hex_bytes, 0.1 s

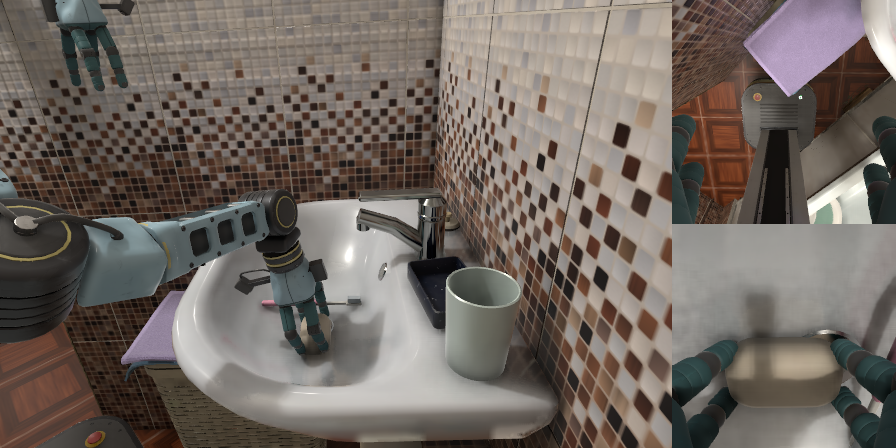R -62 455 541, 22 97 0, 1 -1 100, 58, tips 19 -37 131, 19 38 131, -19 41 131, -19 -40 131. L -421 66 760, 0 100 0, 70 0 -71, 112, tips 19 66 131, 19 -66 131, -19 -66 131, -19 66 131. Camera 1186, -2 44 90, 100 5 0

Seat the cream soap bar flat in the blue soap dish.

7E38017848008008009CA800800800800800800800800800800800800800800800800800800000800800800800800800800800800800800800
